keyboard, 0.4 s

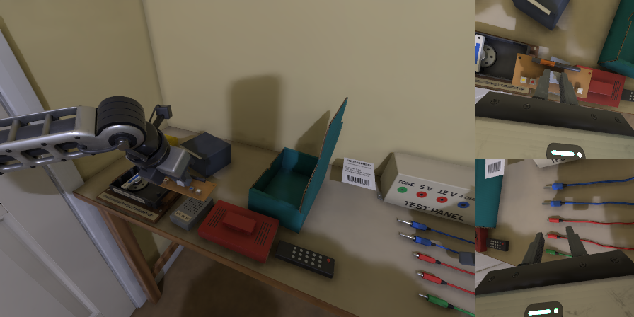R 414 362 199, -18 80 57, 96 28 -9, 42. L -127 331 378, 19 88 43, 92 0 -40, 19. Base. Head 26 36. Camera 446, 0 59 81, 100 0 0

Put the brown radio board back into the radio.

L> a81 f6 w30 x19
